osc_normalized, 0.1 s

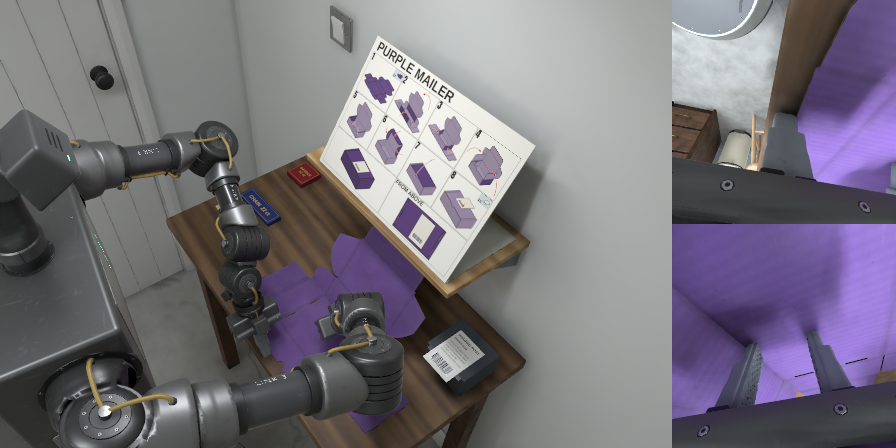R 533 13 18, 4 47 -88, -100 8 0, 44. L 363 33 15, 3 -37 -93, 99 10 -1, 0. Base. Camera 181 -644 1212, 32 59 -74, 88 -48 0

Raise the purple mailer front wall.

[0.000, 0.000, 0.000, 0.000, 0.000, 0.000, 0.21, 0.007, 0.002, 0.033, 0.000, 0.000, 0.000, 0.99, 0.000, 0.000, 0.000]
